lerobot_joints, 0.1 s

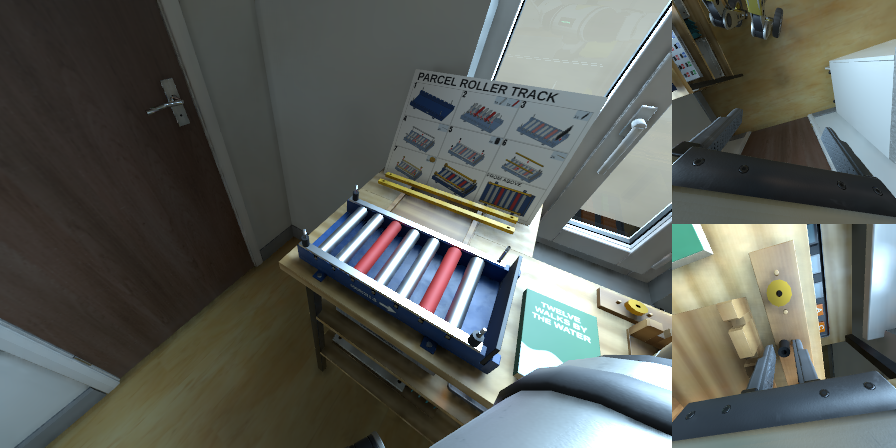R joints 82 132 -105 90 -84 69 -75, 45 -657 34, 0 0 -100, 51 -86 0, 25. L joints 152 63 -123 103 -60 107 -143, 360 329 340, 0 0 -100, 0 100 0, 110. Torso joints 420. Base. Head -23 44. Camera 116 -32 448, 67 -28 -69, -39 -92 0
{"right_j1.pos": 81.8, "right_j2.pos": 132.3, "right_j3.pos": -105.2, "right_j4.pos": 90.2, "right_j5.pos": -84.3, "right_j6.pos": 68.8, "right_j7.pos": -74.6, "right_grip.pos": 23, "left_j1.pos": 151.5, "left_j2.pos": 62.5, "left_j3.pos": -122.7, "left_j4.pos": 102.6, "left_j5.pos": -59.5, "left_j6.pos": 107.5, "left_j7.pos": -143.1, "left_grip.pos": 100, "t1.pos": 420.0, "forward.pos": 0.0, "left.pos": 0.0, "turn_left.pos": 0.0, "pan.pos": -22.9, "tilt.pos": 43.5}

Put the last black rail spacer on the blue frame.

{"right_j1.pos": 82.0, "right_j2.pos": 132.1, "right_j3.pos": -105.9, "right_j4.pos": 90.1, "right_j5.pos": -84.4, "right_j6.pos": 68.2, "right_j7.pos": -74.6, "right_grip.pos": 23, "left_j1.pos": 151.5, "left_j2.pos": 62.5, "left_j3.pos": -122.7, "left_j4.pos": 102.6, "left_j5.pos": -59.5, "left_j6.pos": 107.5, "left_j7.pos": -143.1, "left_grip.pos": 100, "t1.pos": 420.0, "forward.pos": 0.0, "left.pos": 0.0, "turn_left.pos": 0.0, "pan.pos": -22.9, "tilt.pos": 43.5}
